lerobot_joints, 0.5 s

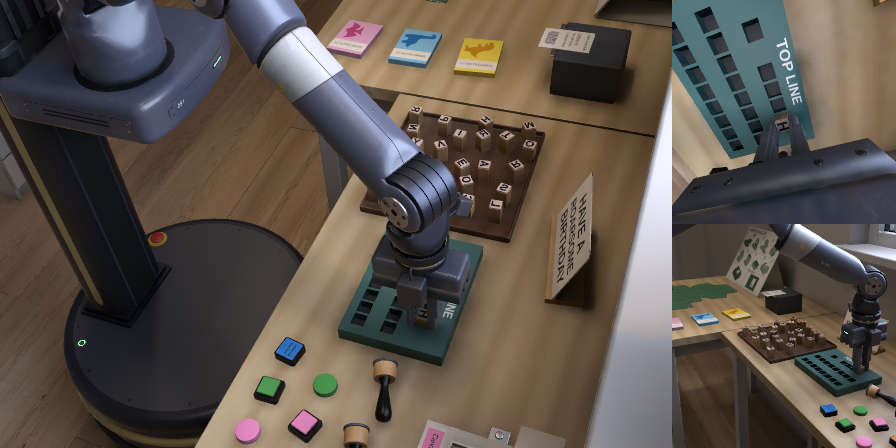R joints 23 78 40 0 62 67, 643 -250 39, 1 0 -100, 100 -1 1, 17. Torso joints 547. Base. Camera 850 -839 869, -33 62 -72, 92 37 -10
{"j1.pos": 23.3, "j2.pos": 77.9, "j3.pos": 40.2, "j4.pos": 0.3, "j5.pos": 61.5, "j6.pos": 67.0, "grip.pos": 15, "t1.pos": 547.4, "forward.pos": 0.0, "left.pos": 0.0, "turn_left.pos": 0.0}

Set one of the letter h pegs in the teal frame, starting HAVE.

{"j1.pos": 23.3, "j2.pos": 78.0, "j3.pos": 40.1, "j4.pos": 0.3, "j5.pos": 61.6, "j6.pos": 67.0, "grip.pos": 25, "t1.pos": 547.4, "forward.pos": -0.1, "left.pos": 0.0, "turn_left.pos": 0.0}
